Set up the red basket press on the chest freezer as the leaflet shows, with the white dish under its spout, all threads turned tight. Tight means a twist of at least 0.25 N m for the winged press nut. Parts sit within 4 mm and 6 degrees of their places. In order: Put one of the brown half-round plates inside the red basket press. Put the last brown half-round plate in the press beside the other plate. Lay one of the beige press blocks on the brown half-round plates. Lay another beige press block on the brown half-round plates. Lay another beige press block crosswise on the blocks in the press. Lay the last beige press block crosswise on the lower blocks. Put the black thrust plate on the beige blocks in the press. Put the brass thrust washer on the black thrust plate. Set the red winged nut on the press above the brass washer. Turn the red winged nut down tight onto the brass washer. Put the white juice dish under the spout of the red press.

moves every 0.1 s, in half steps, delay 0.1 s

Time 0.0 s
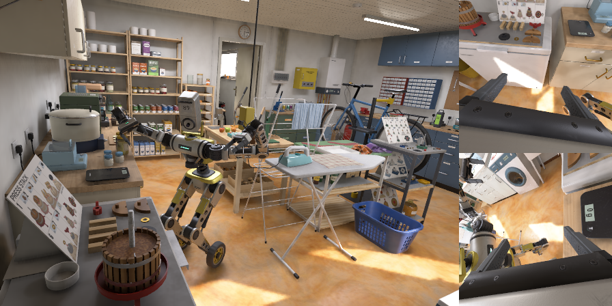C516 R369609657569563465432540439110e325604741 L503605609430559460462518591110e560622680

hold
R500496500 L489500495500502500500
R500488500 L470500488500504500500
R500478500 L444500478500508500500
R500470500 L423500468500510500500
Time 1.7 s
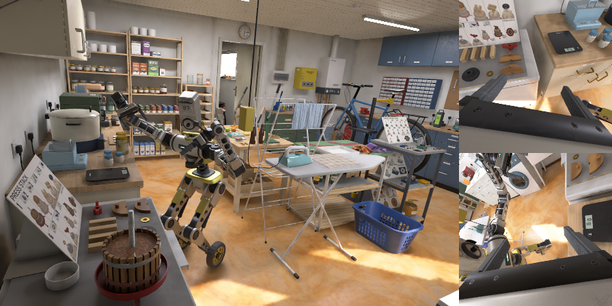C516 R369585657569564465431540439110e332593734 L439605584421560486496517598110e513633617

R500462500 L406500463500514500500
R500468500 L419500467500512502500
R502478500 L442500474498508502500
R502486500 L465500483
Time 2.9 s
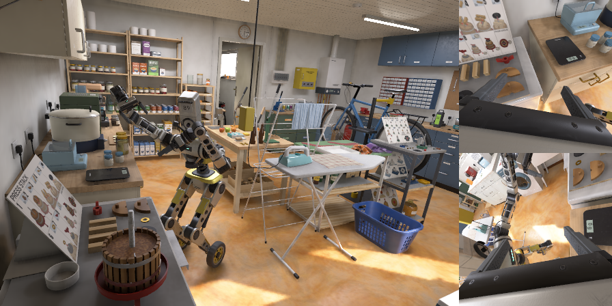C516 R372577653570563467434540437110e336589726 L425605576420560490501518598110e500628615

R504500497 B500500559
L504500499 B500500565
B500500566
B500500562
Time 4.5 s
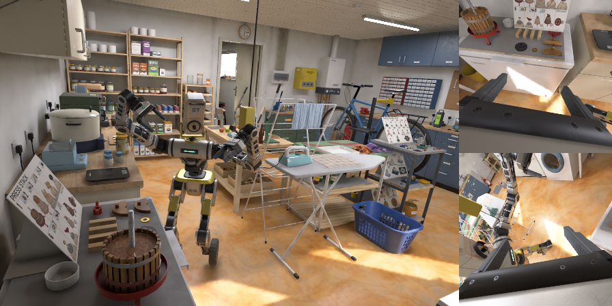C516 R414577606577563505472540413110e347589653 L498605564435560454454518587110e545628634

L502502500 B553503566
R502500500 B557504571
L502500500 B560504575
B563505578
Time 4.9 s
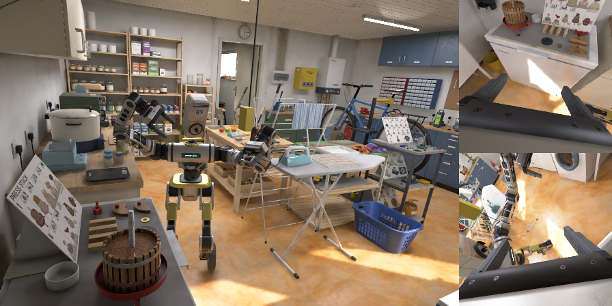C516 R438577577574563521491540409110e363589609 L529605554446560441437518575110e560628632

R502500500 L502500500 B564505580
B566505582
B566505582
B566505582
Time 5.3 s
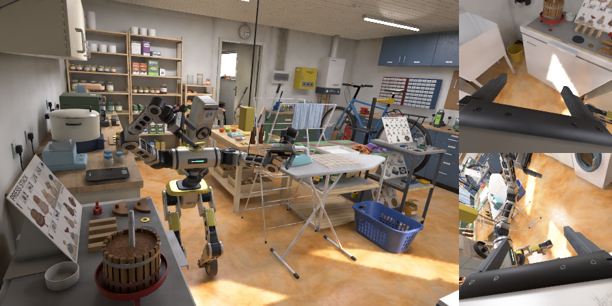C516 R472577551567563539514540410110e392589563 L567605550462560429420518558110e577628634

B565505581
R500500502 B563505578
B560504575
B557503571
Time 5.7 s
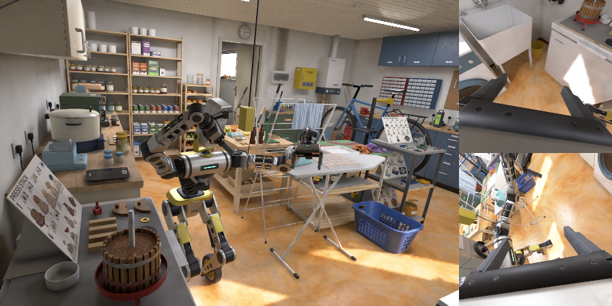C516 R511577535556563553535540415110e430589527 L602605556480560422409517537110e593628640

B553503566
B549503561
B544503555
B538502548
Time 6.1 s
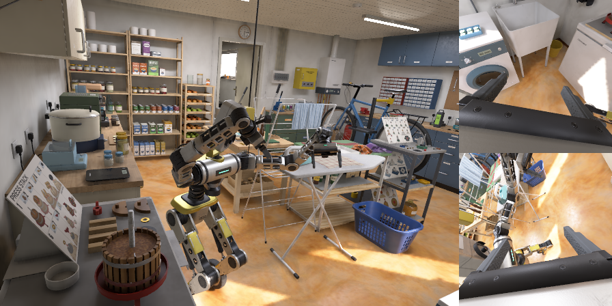C516 R543577528545564563550540424110e465589506 L629605567495560420403517519110e604628647

L498500498 B532501540
B526500532
B520500524
R498500498 B513500516
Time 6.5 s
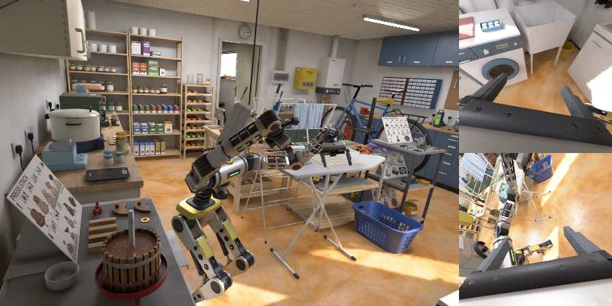C516 R561577527538564567558540429110e485589497 L642605574503560420402517509110e609628652

R496500499 L498498498
B504500497
B510500488
B520500479
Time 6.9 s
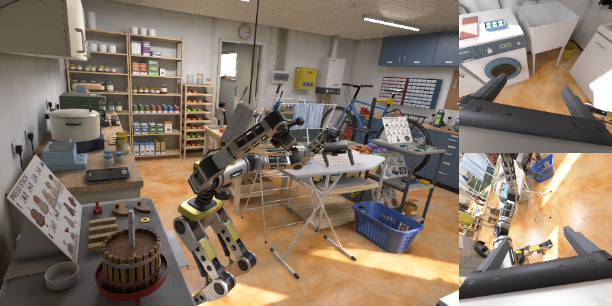C516 R562577526539563567558540429110e487589495 L644605572503559420402518510110e612628649

B530499469
L501502496500502500500 B538498459
R499500496 B545498451
B552498444
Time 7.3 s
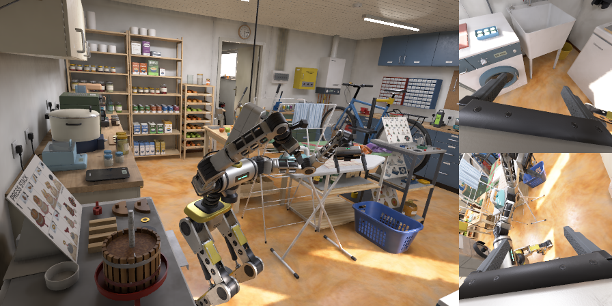C516 R564577508546563562549540422110e486589487 L651605544493559420404518522110e628628625

L500500498 B557497438
B562496433
B565496429
B568495426
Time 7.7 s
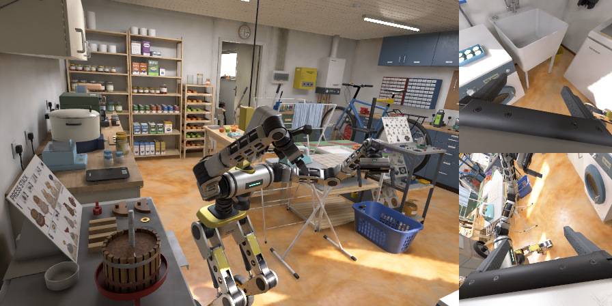C516 R563577478558563552532540414110e482589473 L656605496477560423410518541110e649628580

B569495425
B569495425
B568495425
B566496428
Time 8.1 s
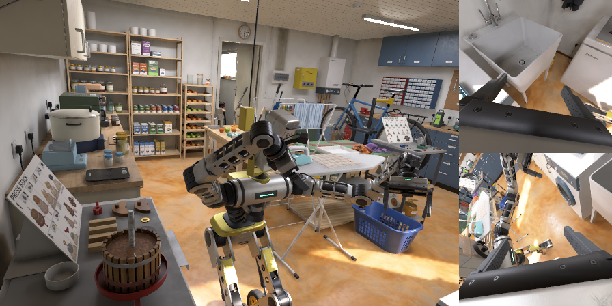C516 R554577445568563537512540409110e474589459 L649605442460560430422517560110e661628525

B562496432
B558497437
B552497443
B546498450
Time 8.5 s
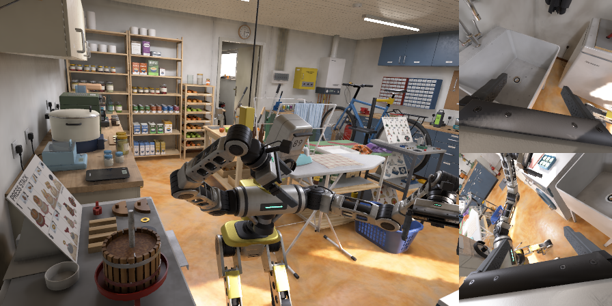C516 R541577419574563523494540409110e465589449 L633605398447560440435517574110e661628478

B538498458
B530499467
L503498504 B521500476
B513500486
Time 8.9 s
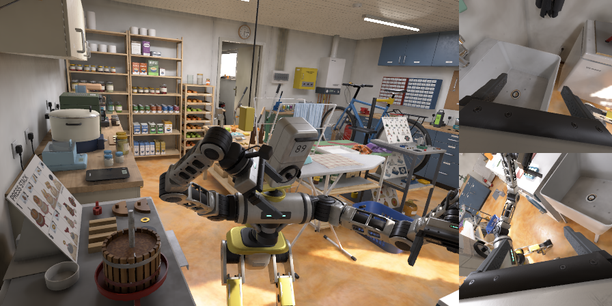C516 R532577407576563516485540410110e459589444 L621605376441560446443517580110e657628452

R504500501 B505500494
R502500502 B501500493
B501500485
L500500500 B504500474
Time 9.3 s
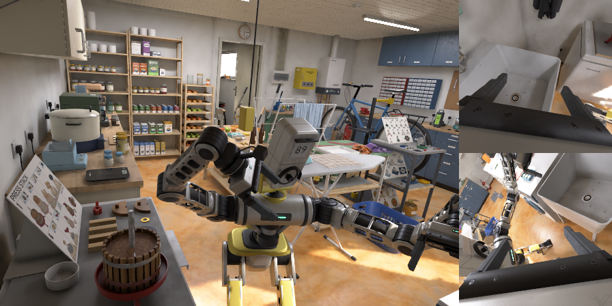C516 R529577406576564513482540410110e458589445 L617605373439559447446518582110e656628448

R498500498 L498502498 B506500464
B507500455
R498500500 B508500447
L498500498 B509499440
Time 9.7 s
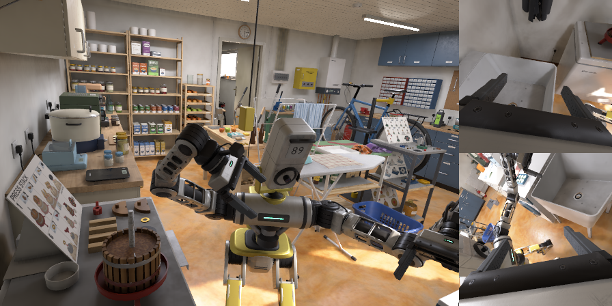C516 R516577407577563503470540413110e450589455 L599605362433559455457518588110e647628431

R498500500 L498500498 B510499434
B510499428
B511500424
B511500422
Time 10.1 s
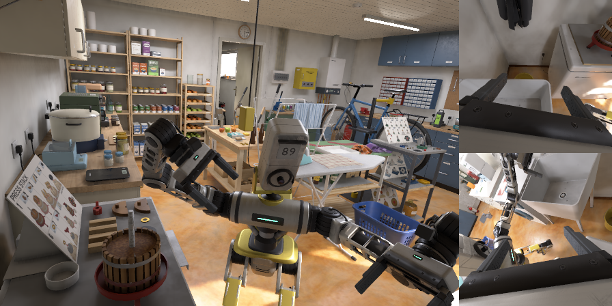C516 R494577412576563486453540422110e440589473 L565605350425560471477518596110e627628408

B511499421
B511499420
B512499421
R500500500 L500500500 B511499423
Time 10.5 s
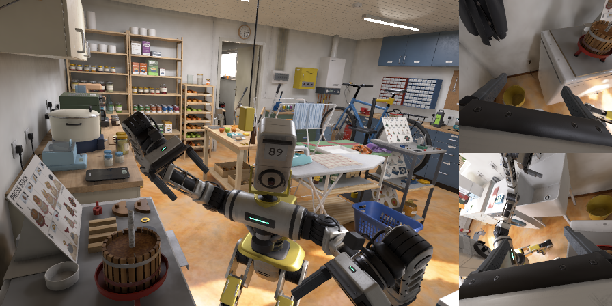C516 R471577423571563469435540435110e434589495 L526605346420560490500518598110e600628387

B510499427
B510499432
B509500438
B508500445
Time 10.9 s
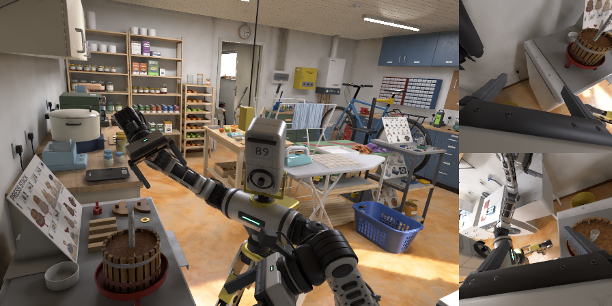C516 R454577436563563455423540450110e433589515 L492605350420560507521517596110e572628374

R502500500 B507500453
B506500462
L502500500 B504500471
L504500499 B502500481
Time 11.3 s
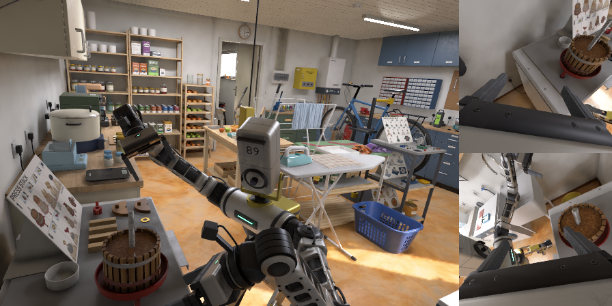C516 R446577446557563447418540460110e434589526 L473605355421560516532518593110e556628370

R502500500 B501500491
R502500498 L504500497
L502500498
hold
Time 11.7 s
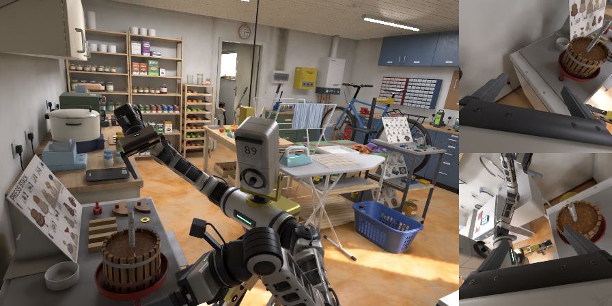C516 R445577447556563447417540461110e434589527 L471605356422560517534518592110e554628369

hold
hold
R500494500e500494500 L500494500e500494500
R500484500e500484500 L500484500e500484500
R500472500e500472500 L500472500e500472500
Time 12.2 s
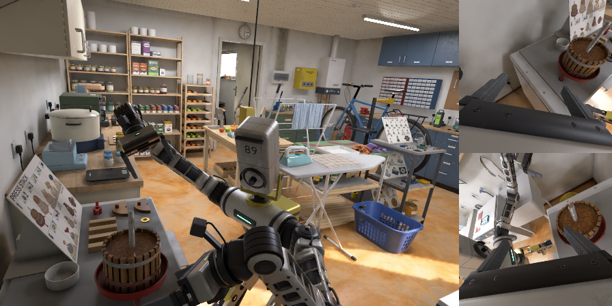C516 R445575447556563447417540461110e434588527 L471603356422560517534518592110e554626369

R500464500e500464500 L500464500e500464500
R500456500e502458498 L500456500e500458500
R500450500e503454494 L500450500e496452501
R502450500e503454495 L500452500e496452501
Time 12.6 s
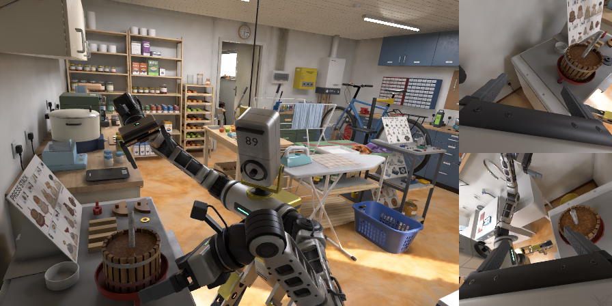C516 R445566447556563447417540461110e435579526 L471594356421559517534518592110e553617370

R502456500e502458500 L500458500e500458500
R500460500e500460500 L500460500e500460500
R498460500e500460500 L500458500e500460500
R500462500e498460500 L500460500e500462500
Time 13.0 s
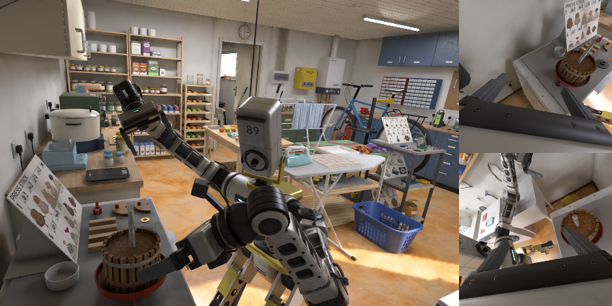C516 R445556447556563447417540461110e435570526 L471585356422560517534518592110e553608370

R500460500e498460500 L500460500e500460500
R500458500e500458500 L500458500e500458500
R500460500e500458500 L500460500e502460500
R500460500e500458500 L500460500e500460500
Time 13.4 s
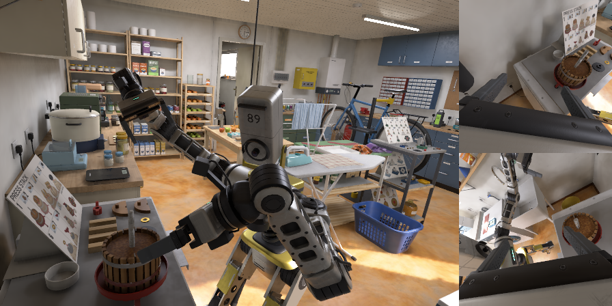C516 R445547447556564447417540461110e435561526 L471575356422560517534518592110e553599370

R500460500e500460500 L500462500e502460500
R500460500e500460500 L500460500e500460500
R500462500e498460500 L500462500e500462500
R500458500e500458500 L500458500e500458500
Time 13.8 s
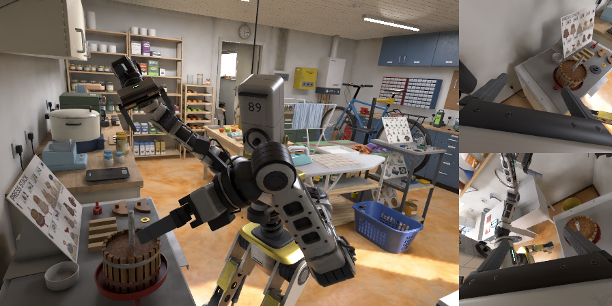C516 R445539447556564447417540461110e435552526 L471567356422560517534518592110e553590370

R500458500e500458500 L500458500e500458500
R500458500e500458500 L500458500e500458500
R500460500e500460500 L500460500e500460500
R500462500e500462500 L500462500e500462500
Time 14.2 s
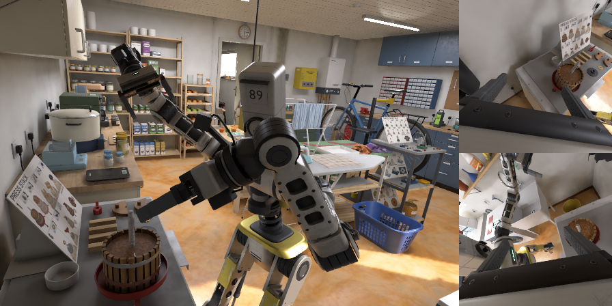C516 R445530447556564447417540461110e435543526 L471558356422560517534518592110e553581370

R500462500e500462500 L500462500e500462500
R500462500e498462500 L500462500e502462500
R500466500e497462505 L500466500e504466499
R500476500e495468509 L500476500e506472499
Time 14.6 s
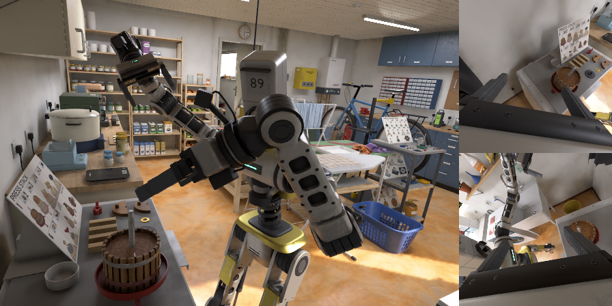C516 R445522447556564447417540461110e435534527 L471550356422560517534518592110e554573370

R500486500e497482505 L500486500
Re498494500
hold
hold
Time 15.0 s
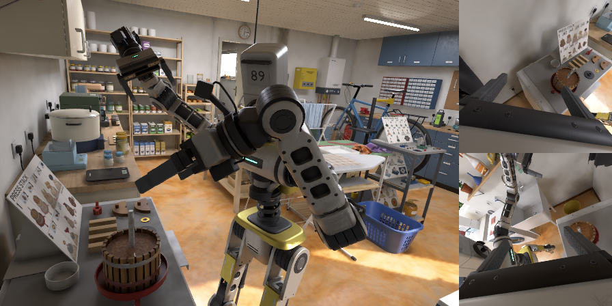C516 R445520447556564447417540461110e434532527 L471548356422560517534518592110e554571369

R494514513506504499500
R486532526516510496500
R476554542531520494500
R471570555545530492500
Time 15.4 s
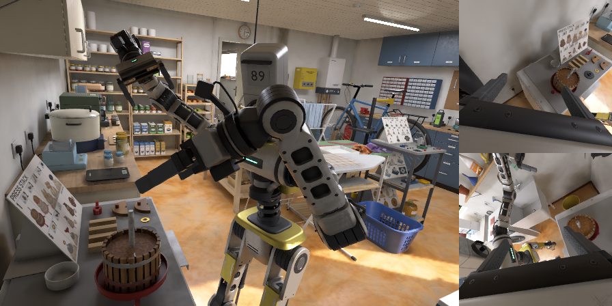C516 R442527452553568450416547474110e433534532 L471548356422560517534518592110e554571369

R468576561549538491500
R466578563551542493500
R466580563552544495500e505510550
R466580563548544497500
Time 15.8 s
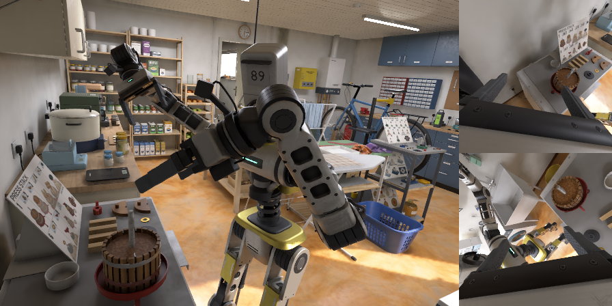C516 R436544466545582464418554519110e433537543 L471548356422560517534518592110e554571369

R464578564546546500500
R464578564547548502500
R464578564545548506500
R466576563542550508500
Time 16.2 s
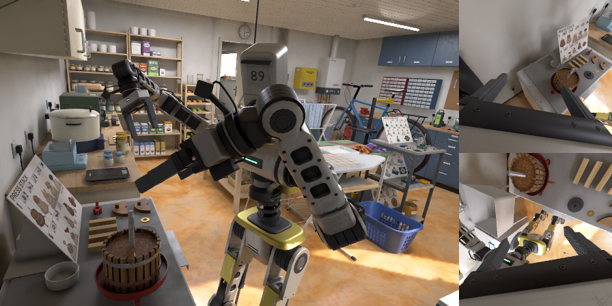C516 R428561480534592480433539563110e433541552 L471548356422560517534518592110e554571369

R466576563540552509500
R464576564538552511500e507516535
R464576564536554515500
R464574564535554517460
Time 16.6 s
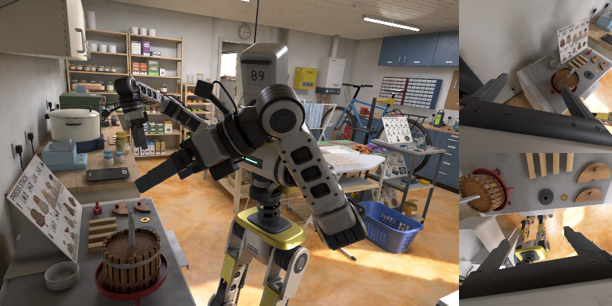C516 R421578494521598496463512592110e435546560 L471548356422560517534518592110e554571369

R464574564533554518460
R464576564531554520460
R464576564528556524471
R464574564526556529500
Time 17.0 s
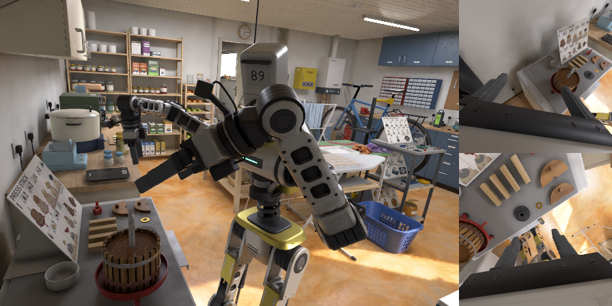C516 R413595508508599513504486599045e435553567 L471548356422560517534518592110e554571369

R466572563524554529500
R466574561521552531500
R466576559519552534500
R466576559517554536500e504544518
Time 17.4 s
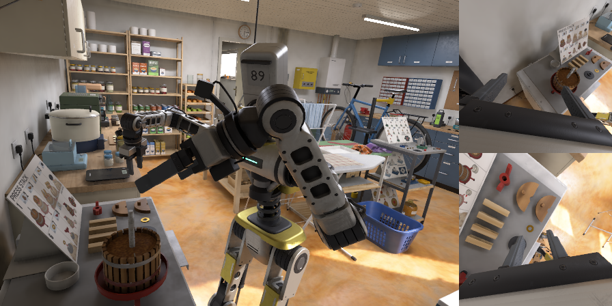C516 R406611522494595529547477585045e437561572 L471548356422560517534518592110e554571369

R468576557515552538500e504548518
R469578555514550540500e504540512
R473578550512548543500e501530506
R476574544508542541500e501526504
